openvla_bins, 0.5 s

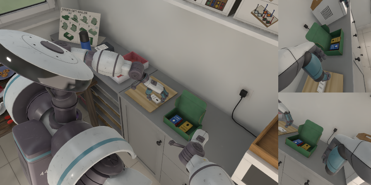R 292 264 1167, 10 47 88, 62 -72 31, 0, tips 30 54 100, 26 60 154, 9 54 93. L 110 42 1457, 8 63 77, -98 -11 18, 57, tips 22 -19 153, 30 -97 155, 6 -97 155. Base. Camera 1958, -1 -72 -69

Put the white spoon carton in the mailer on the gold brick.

128 128 128 128 128 128 0 128 128 128 128 128 128 128 128 128 127 113 149 117 80 84 122 128 128 128 128 128 128 128 128 128 128 128 128
